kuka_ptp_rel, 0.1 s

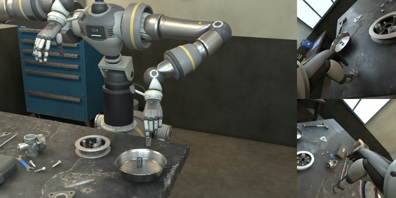R joints 127 21 -81 114 -113 99 -90, 597 33 297, 0 0 -100, 100 0 0, 81, tips 13 -10 103, 18 89 104, 3 90 105, -11 90 102, -24 88 86. L joints -39 96 34 130 28 -56 88, 534 356 47, 0 0 -100, -95 -31 0, 17, tips 12 -19 104, 13 -60 105, 6 -37 62, -8 -33 55, -18 -33 50. Torso joints 155. Camera 1482 700 521, -89 -32 -33, -35 94 2

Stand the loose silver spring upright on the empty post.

L: PTP_REL {A1 -3.57, A2 0.14, A3 2.79, A4 -0.44, A5 -0.86, A6 0.25, A7 0.52}
L: GRIP(16.9)
